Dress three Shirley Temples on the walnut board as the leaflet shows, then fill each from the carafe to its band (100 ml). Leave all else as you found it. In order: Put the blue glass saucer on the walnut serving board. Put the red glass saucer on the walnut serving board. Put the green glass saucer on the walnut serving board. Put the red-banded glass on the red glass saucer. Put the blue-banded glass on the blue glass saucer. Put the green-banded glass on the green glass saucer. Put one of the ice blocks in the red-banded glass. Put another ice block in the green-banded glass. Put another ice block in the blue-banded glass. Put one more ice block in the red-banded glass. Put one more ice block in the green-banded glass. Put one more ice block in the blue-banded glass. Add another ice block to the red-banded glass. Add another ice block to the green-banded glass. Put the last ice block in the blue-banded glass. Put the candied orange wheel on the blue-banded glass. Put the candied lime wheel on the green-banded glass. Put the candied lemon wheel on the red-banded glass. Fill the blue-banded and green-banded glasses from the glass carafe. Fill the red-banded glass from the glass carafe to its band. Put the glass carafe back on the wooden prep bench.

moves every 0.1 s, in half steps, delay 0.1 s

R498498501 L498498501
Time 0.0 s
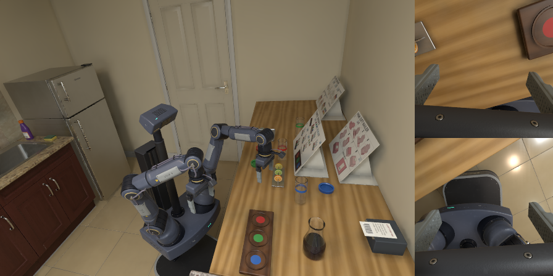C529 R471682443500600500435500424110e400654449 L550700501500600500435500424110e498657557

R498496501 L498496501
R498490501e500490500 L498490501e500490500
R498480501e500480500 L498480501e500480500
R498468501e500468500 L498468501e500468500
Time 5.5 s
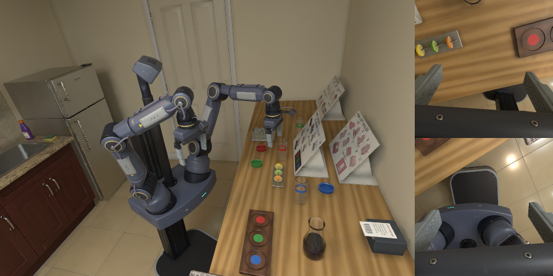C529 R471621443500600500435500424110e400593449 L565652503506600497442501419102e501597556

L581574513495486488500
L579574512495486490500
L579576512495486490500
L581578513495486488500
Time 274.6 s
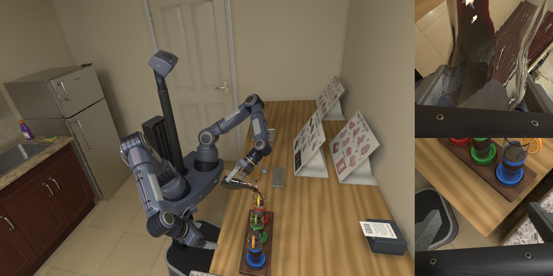C529 R475688406555576535553500415110e416604448 L503690482424558470465426443088e550628573

hold
hold
hold
hold
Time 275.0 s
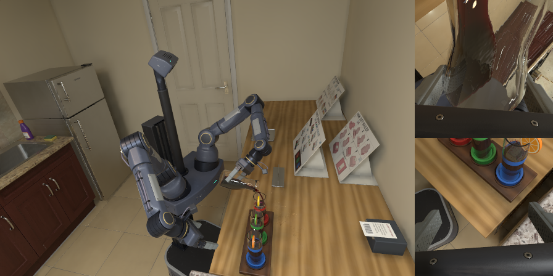C529 R475688406555576535553500415110e416604448 L503690482424558470465426443088e550628573

hold
hold
hold
hold
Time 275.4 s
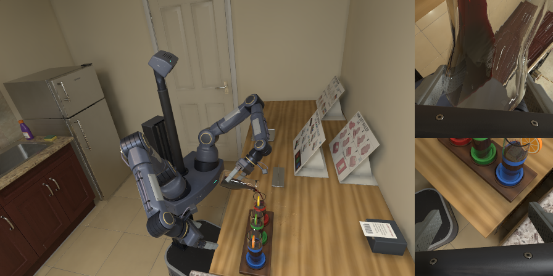C529 R475688406555576535553500415110e416604448 L503690482424558470465426443088e550628573

hold
L500500504498500496500
L500504504496500494500
L498506504496500492500
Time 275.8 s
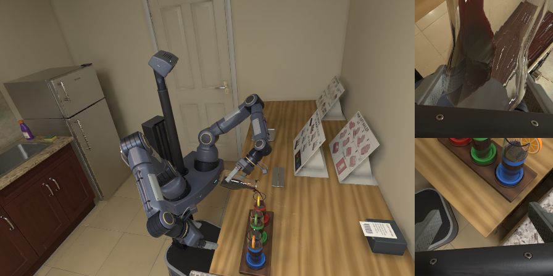C529 R475688406555576535553500415110e416604448 L503690482425559470465426443088e550628573

L498508504496500492500
L498506502496500492500
L500504502496500494500
hold
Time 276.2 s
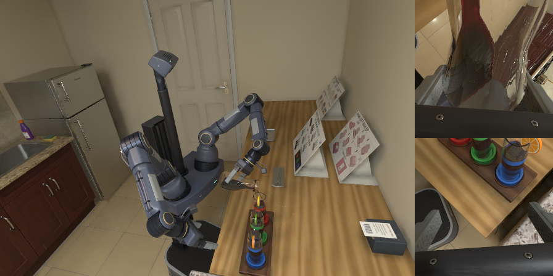C529 R475688406555576535553500415110e416604448 L503692482428562468461426445088e549627574

hold
hold
L498498502
hold
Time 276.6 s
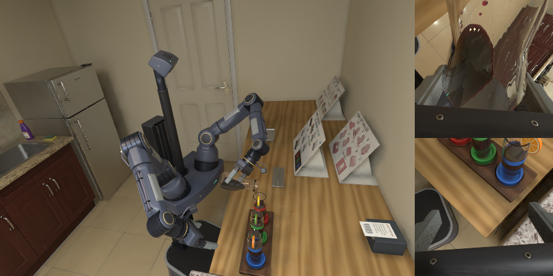C529 R475688406555576535553500415110e416604448 L503693482429562467460426446088e549626574

hold
L490474507498500498500
L488454507496500494500
L517450483489502485500
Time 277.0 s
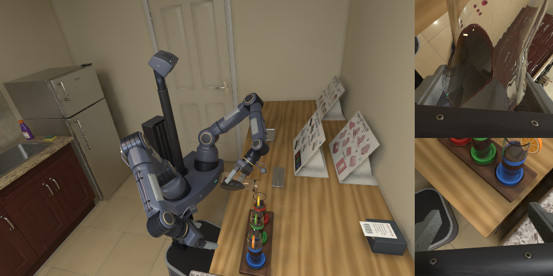C529 R475688406555576535553500415110e416604448 L502691482429562467460426446088e548625574

L555460453483502475500
L580466435478502469500
L584466433478502469500e500504470
L582466433478502469500e502508468
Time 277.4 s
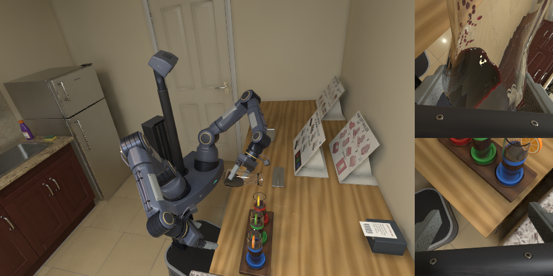C529 R475688406555576535553500415110e416604448 L511683475439569461448428454088e545621573

L578470435478502467500e502508466
L577476438478502467500e502506468
L573486440478502467500
L577504440478502469500
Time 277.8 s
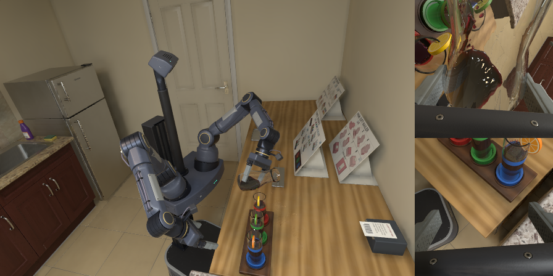C529 R475688406555576535553500415110e416604448 L528678461454575452431436466088e545622566

L582524435478502469500
L581544437478502471500
L575558440480502471500
L567564446480502471500
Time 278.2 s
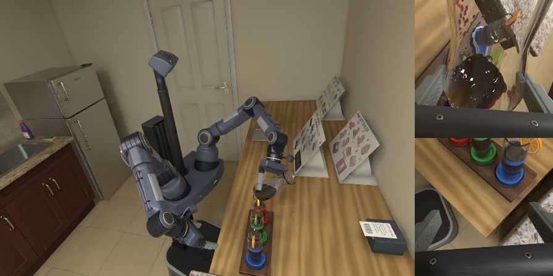C529 R475688406555576535553500415110e416604448 L544682447469575441418448476088e548628559

L565566448478502469500
L565568448476502467500
L567570448478502469500
L567574448478502469500
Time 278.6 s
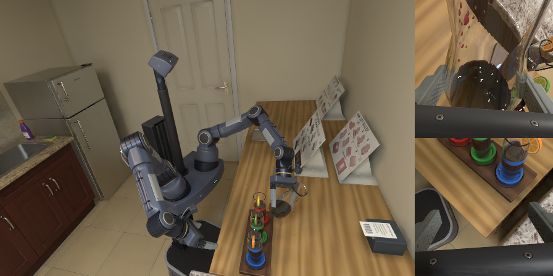C529 R475688406555576535553500415110e416604448 L557696436484570431408463484088e551638551

L567572448478502469500
L565570448478502469500
L563568448478502469500
L561568448478502469500
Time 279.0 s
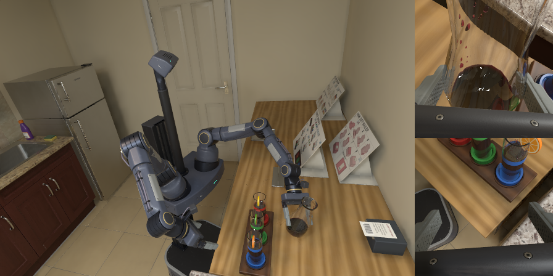C529 R475688406555576535553500415110e416604448 L571711424496562421402482490088e554654544

L556562455480500471500
L538558472487500481500
L519552489
L506540500496500498500
